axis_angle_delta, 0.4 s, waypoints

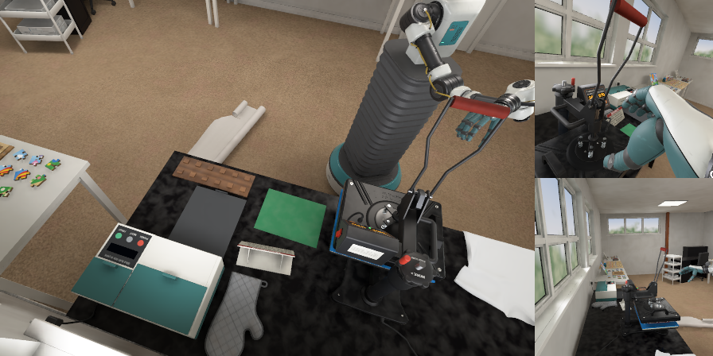R 657 -285 480, 49 -45 -74, -8 -87 48, 80, tips 15 -1 125, 21 94 125, 4 94 125, -12 95 122, -27 93 108. Base. Camera 1106 -1094 1124, -54 15 -83, 20 98 4

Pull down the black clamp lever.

position: -2.0 -7.0 14.9; rotation: -0.49 0.15 0.86 25.3; gripper: 7.9; thumb: 0.0 0.0 0.0; index: 0.0 0.0 0.0; middle: 0.0 0.0 0.0; ring: 0.0 0.0 0.0; little: -0.1 0.3 -0.2
base: 0.0 0.0 0.0
